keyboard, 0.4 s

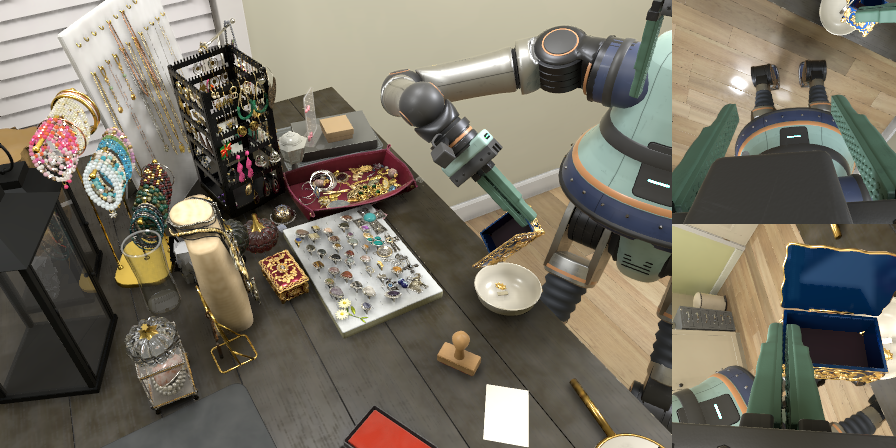R 241 594 680, 64 59 -50, -63 77 10, 2. L 386 383 644, 0 100 0, -79 0 61, 80. Camera 775, -5 65 75, 100 7 0

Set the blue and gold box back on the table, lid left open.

R> a68 f8 s33 k6 e7 j13 x2
